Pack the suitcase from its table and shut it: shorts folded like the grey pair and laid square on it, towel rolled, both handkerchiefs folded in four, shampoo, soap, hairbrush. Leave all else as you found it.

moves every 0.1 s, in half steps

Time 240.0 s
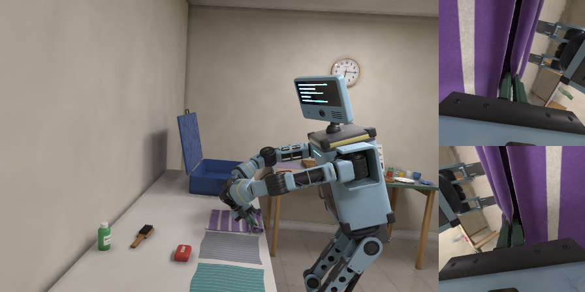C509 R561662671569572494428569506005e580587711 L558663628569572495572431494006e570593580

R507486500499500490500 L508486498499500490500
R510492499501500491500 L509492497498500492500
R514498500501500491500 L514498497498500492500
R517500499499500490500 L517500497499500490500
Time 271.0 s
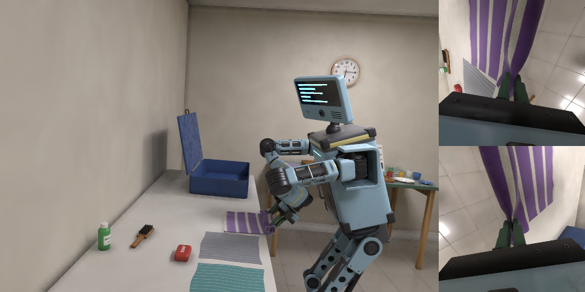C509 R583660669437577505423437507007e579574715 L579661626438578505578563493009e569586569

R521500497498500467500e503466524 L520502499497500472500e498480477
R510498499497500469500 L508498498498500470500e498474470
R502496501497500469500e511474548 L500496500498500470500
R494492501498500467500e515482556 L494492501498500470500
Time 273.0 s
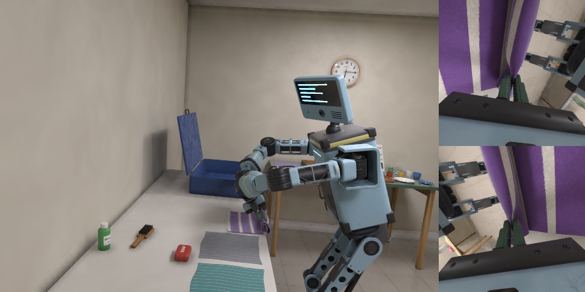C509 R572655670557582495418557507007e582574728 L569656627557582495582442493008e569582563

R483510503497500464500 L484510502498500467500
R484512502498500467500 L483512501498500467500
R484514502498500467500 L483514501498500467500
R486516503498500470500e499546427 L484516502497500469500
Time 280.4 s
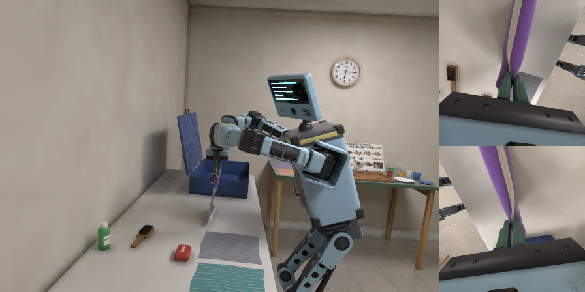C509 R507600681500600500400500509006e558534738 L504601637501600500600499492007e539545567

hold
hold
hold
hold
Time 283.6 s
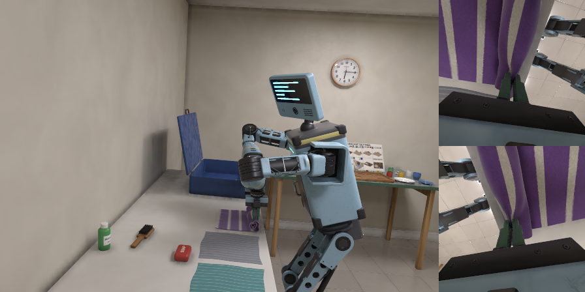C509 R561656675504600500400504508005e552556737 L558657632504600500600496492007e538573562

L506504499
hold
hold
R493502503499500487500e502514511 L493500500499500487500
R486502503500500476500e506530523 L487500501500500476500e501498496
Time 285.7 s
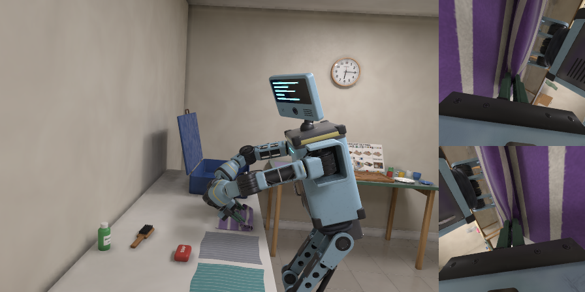C509 R546660677581559493441581505005e551589725 L543661633580559493559419495007e540594580

R500500500500500500500
hold
R500502500
hold
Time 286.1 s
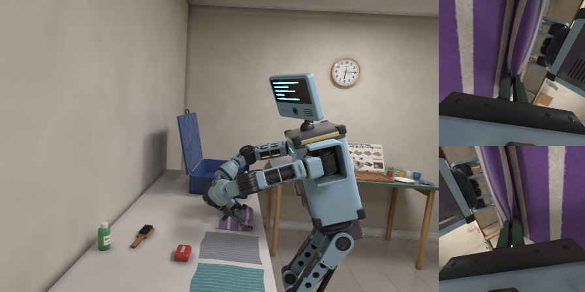C509 R546660677580559493441581505005e551589725 L543661633580560493559420495007e540594580

R500492500 L501492498
R503478499501500503500 L503478499501500503500
R504472501501500506500 L504472501499500504500
R507478500 L508478498501500503500
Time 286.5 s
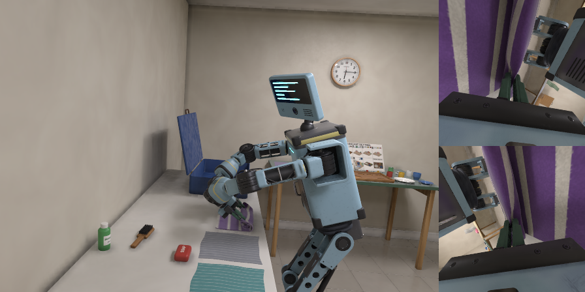C509 R546657677579561494439579505005e551585728 L543658633579561493561421495007e539591578

R513486499 L513486499
R517494497 L517494499
R523498498e501488513 L524498497
R533500498 L532500495e499494483
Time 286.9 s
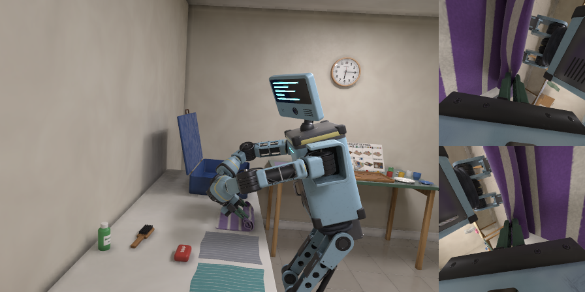C509 R550655676579561494439579505005e551583730 L547655633578562494562421495007e539590574

R539500495 L541500496
R547500495 L545498497
R538500497 L538500497
R518498498 L518500498
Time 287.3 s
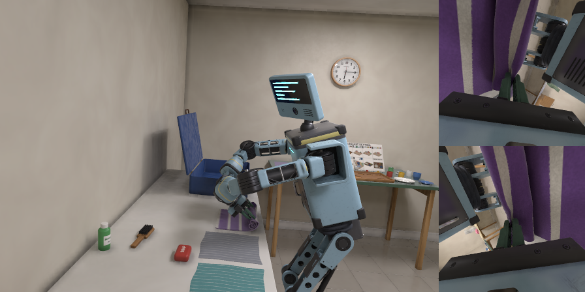C509 R559655675579561494439579505005e552582734 L556655632578562494562422494007e539590569

hold
R500500500
R500500500500500500500
hold
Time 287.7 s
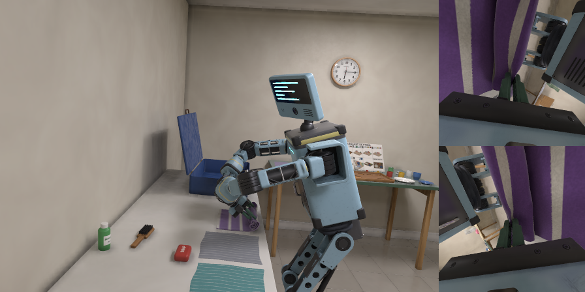C509 R559654675579561494439579505005e552582735 L557655632578562494562421495007e539590569

R492502502 L492500502
R476506503 L476504503
R466510504 L466508504
R466510504 L464510503
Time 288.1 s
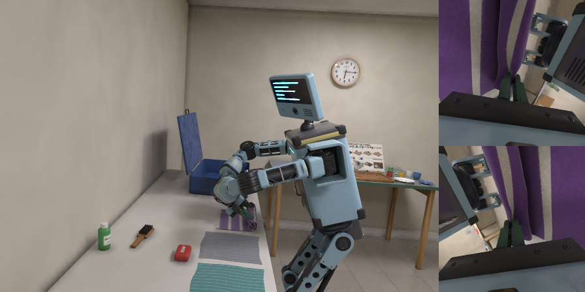C509 R555656676579561494439579505005e552583733 L552656632579562494561421495007e539590572

R469510503 L470510502
R473508504 L474510502
R476510503 L476510503498500499500
R477512502499500497500 L476512503499500497500
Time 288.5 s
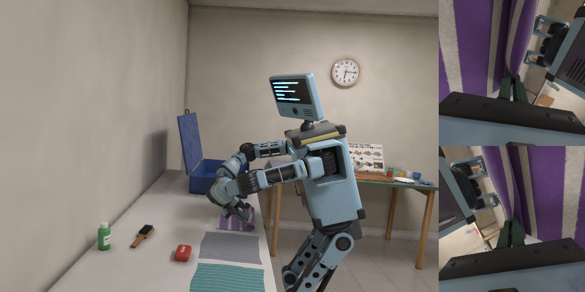C509 R549658677579561494439579505005e551585729 L546658633579561493561421495007e539592576

R480512501501500496500 L478512500499500497500
R483510501501500496500 L483512501499500497500
R487508501499500497500 L487508501499500497500
R494504501499500497500 L494504501499500497500
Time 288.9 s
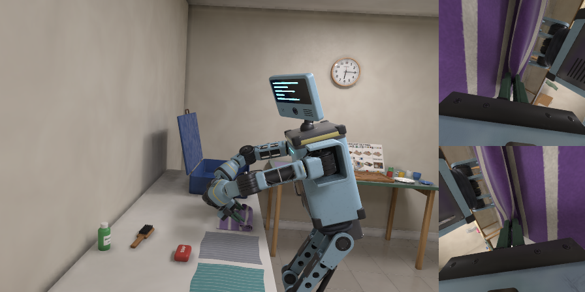C509 R545660677580559493441581505005e551589724 L542661633580559493559420495007e540595581

hold
hold
R508490498501500503540 L508490498501500503538e495484489
R513480499499500504500 L513480499e493476478
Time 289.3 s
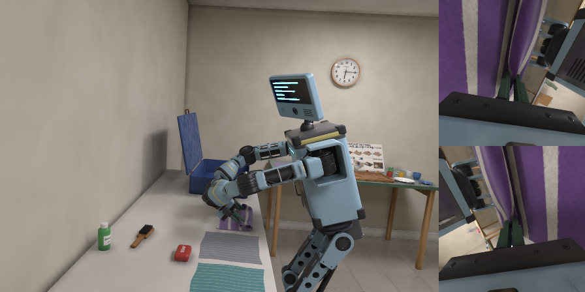C509 R546659677580559494441580505009e551588725 L543660633580560493559420495017e539593580

R504478501500500507500 L506478499501500506500
R494486501500500507500 L496486502500500507500
R480486501501500510500 L481486504501500513500
R474492502501500513500 L474490502501500513500
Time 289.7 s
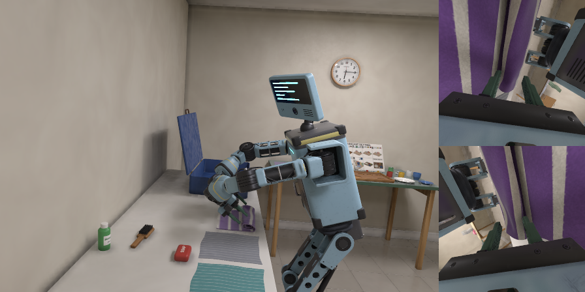C509 R545656677576564494436577505045e550584728 L542656633576565493564424495045e538589577

R472492503502500516500 L470492502502500516500
R469492503502500518500 L469492503502500518500
R469490503502500523500e497466508 L471490504502500523500
R473488504502500526500 L474488502502500526500
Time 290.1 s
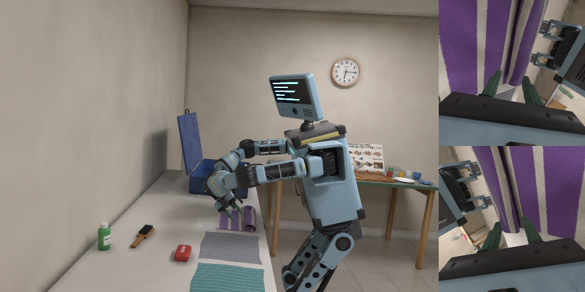C509 R538654677566575495426567506045e550578729 L535654634566575495574433494045e537585576

R479486503503500528500 L480486501503500528500
R486486500503500531500 L484486502502500530500
R493484500502500533500 L493486500500500532500
R500484500502500533500 L501486498502500533500e500456468
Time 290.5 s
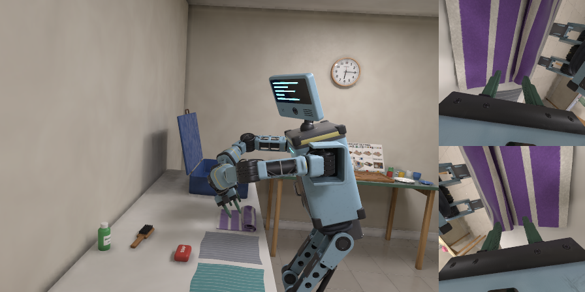C509 R535651678548588496413548507045e551569735 L532651634548588496587452493045e537578570

R507482500503500531500 L508484498502500533500
R511484498503500531500 L513484499502500533500
R514488497502500533500 L514488500503500531500
R516490498500500532500e510454514 L516490498503500531500
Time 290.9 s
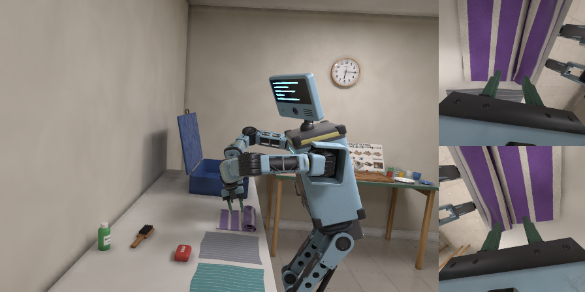C509 R537647678525597498403525508045e553559740 L534648634525597498596475492045e537569564

R521494497500500532500 L521496497502498533500
R526498498503500531500 L526500498502498533500
R532500495504500534500 L531500497502500533500
R539502495504500534500 L538502497502500533500e500478507
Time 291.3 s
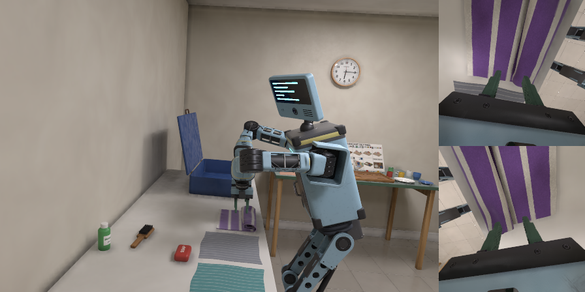C509 R543647677500600500400500508045e555550741 L540648633500600500600500492045e538564561

R545502494502500533500 L547504495501500534500e496484517
R545502494502500530500 L545504497500500532500
R528504497502500518500 L527502499502500518500
R508500498500500507500 L508500498501500506500
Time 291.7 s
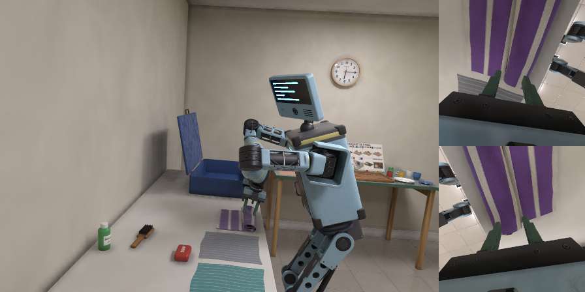C509 R551647676480598502402479508045e553548737 L549648633479598502597521492045e537563565

L499500497
hold
R503502499502500501505 L502500501499500502505
R518506498502500511500 L516504498499500512500
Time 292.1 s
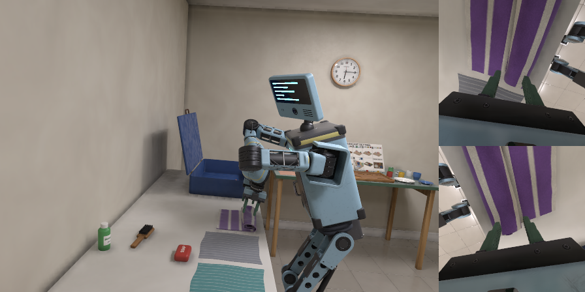C509 R551648676479598502403479508050e553549737 L549648633479598502597522492050e537563565

R536508497503500521500 L529510496501500520500
R538510497502500526500 L534512496502500526500
R532514495501500527500e481536453 L528514497503500528500
R524518497503500528500 L520516499502500530500
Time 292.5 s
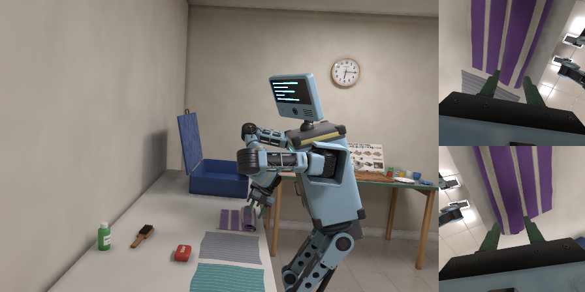C509 R559650676461592503408461507050e550555729 L555651632461592503592539492050e536568572

R516518498503500528500 L513518499502500530500
R507524500502500533500 L506524499500500532500
R503526499503500536500 L501528498501500534500
R501526498502500533500 L500526500502500533500
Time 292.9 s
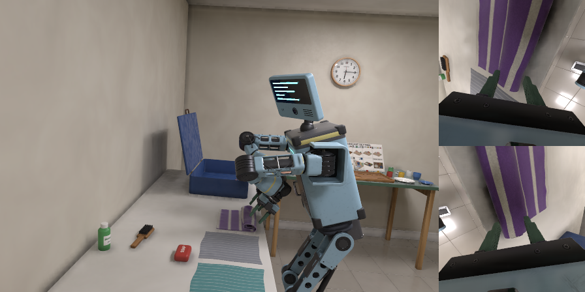C509 R561655675440580505420440506050e547568717 L557656632440580504580560493050e536579584

R500524500503500528500e501556448 L502524501503500528500
R497516501502500516500e503532466 L497516501501500517500
R494508501501500506500 L493508500500500507500
R488506504501502503500 L487504501
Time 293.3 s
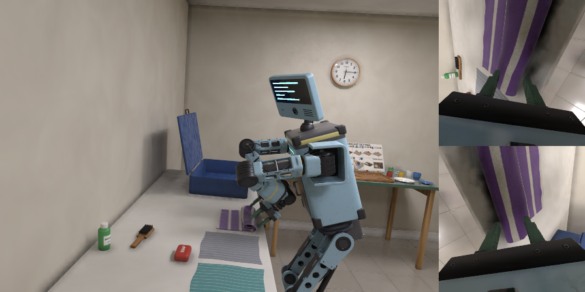C509 R560659675430571505429430506050e547576710 L556659632430571506571571494050e537586590

R484502502 L486502500
R490502501 L490502501
hold
hold
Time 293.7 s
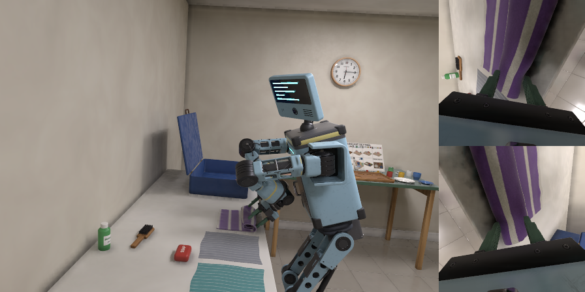C509 R558659676430571506429429506050e547576711 L554660632430571506571571494050e537585589

hold
R497500501500498500460 L498500499500500500460
R496500499500498500460 L496500499500500500460
R494500501500500500460 L494500501500500500460
R494500501500500500470 L494502501500500500490e499492504
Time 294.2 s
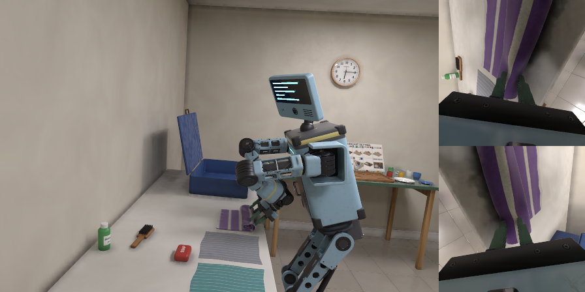C509 R557659676430571506429429506016e547575711 L553660632430571506571571494016e537584589

R494500501 L494502501500500500492
L494500501500500500492
R498502499 L497500501500500500491
L500500500500500500495
